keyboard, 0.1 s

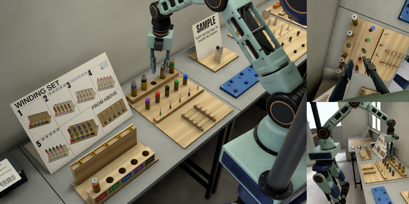R 35 887 1112, 0 100 0, 98 0 -22, 36. Base. Camera 1049, 1 70 72, 100 -1 0

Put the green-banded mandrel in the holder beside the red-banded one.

> d10 w22 e1
